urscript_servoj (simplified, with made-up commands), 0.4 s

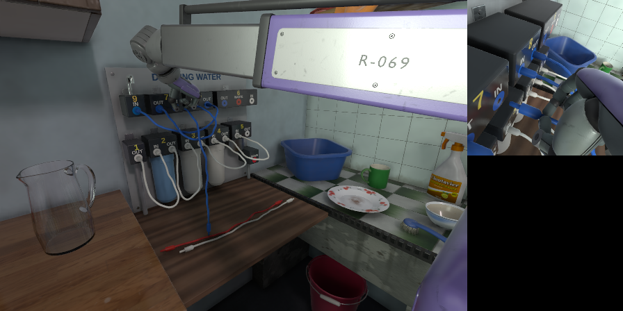R joints -15 99 216 -42 -89 112, 806 71 384, 41 -1 -91, -3 -100 0, 0, tips 18 40 103, 19 55 104, 7 32 69, -8 28 64, -17 31 56. Torso joints 708. Base. Camera 128 370 462, 77 -56 -31, -60 -80 -3
servoj([-0.2696, 1.7350, 0.216, -0.7329, -1.5562, 1.9579])
rq_move(255)
set_thumb([0.018, 0.040, 0.103])
set_index([0.019, 0.055, 0.104])
set_middle([0.007, 0.032, 0.069])
set_ring([-0.008, 0.028, 0.064])
set_little([-0.017, 0.031, 0.056])
set_torso([0.708])
set_base([0.000, 0.000, 0.0000])

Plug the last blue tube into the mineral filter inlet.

servoj([-0.2704, 1.7350, 0.215, -0.7343, -1.5551, 1.9585])
set_thumb([0.019, 0.051, 0.097])
set_index([0.022, 0.043, 0.095])
set_ring([-0.008, 0.028, 0.062])
set_little([-0.016, 0.031, 0.056])
set_base([0.000, 0.000, -0.0001])
